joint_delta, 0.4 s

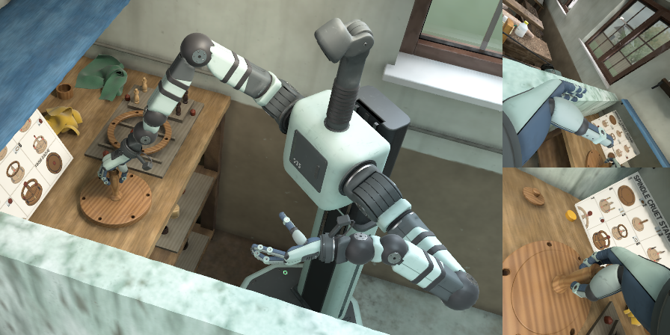R joints 134 25 -6 106 10 13 -6, 530 -384 103, 0 0 -100, 93 -38 0, 24, tips 15 22 104, 19 59 105, 5 59 104, -8 34 56. L joints 151 103 64 141 36 0 33, 420 214 446, 34 -93 10, -92 -31 25, 81, tips 13 10 103, 18 -89 104, 3 -89 105, -11 -90 102. Torso joints 756. Base. Camera 1026 869 1553, -44 -54 -72, -83 55 9

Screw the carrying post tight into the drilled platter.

R500501499497498498497514t498492501i500505501m500504501r500499499 L500501500500500500499500 B500500500
